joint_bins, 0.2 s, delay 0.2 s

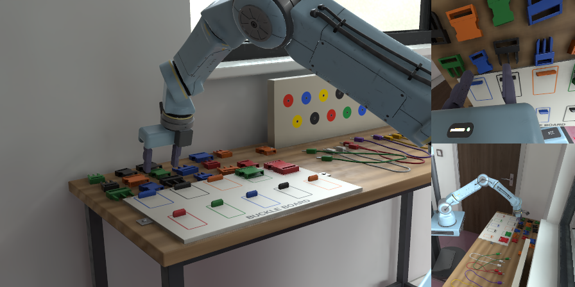R joints -15 52 -36 78 21 51 159, 724 -65 859, 28 -10 -95, -35 -94 0, 55. Torso joints 430. Base. Camera -1 738 1160, 58 -78 -24, -80 -60 -3

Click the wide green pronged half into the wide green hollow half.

129 144 128 94 118 157 137 191 128 128 128 128
